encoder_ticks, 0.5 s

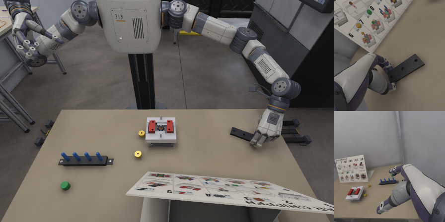R joints 28 55 19 139 -100 87 -101, 425 -239 318, 26 74 -62, 96 -27 8, 96, tips 15 -12 123, 24 105 124, 6 106 125, -10 40 67, -22 39 60. L joints 60 67 -61 61 105 -57 -46, 601 534 15, 0 0 -100, -88 48 0, 34, tips 15 -22 124, 24 -70 125, 7 -70 125, -10 -40 65, -21 -39 59. Torso joints 626. Camera 980 152 607, -67 2 -74, 2 100 1
2369,2675,2270,3625,910,3043,895,96,15,-12,123,24,105,124,6,106,125,-10,40,67,-22,39,60,2729,2807,1356,2740,3241,1397,1529,34,15,-22,124,24,-70,125,7,-70,125,-10,-40,65,-21,-39,59,626

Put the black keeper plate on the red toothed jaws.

2377,2661,2247,3603,955,3045,938,78,15,1,124,24,90,125,6,93,125,-10,40,66,-21,39,59,2754,2809,1365,2754,3238,1355,1520,17,19,-60,110,22,-50,119,5,-51,118,-10,-40,60,-20,-40,55,626
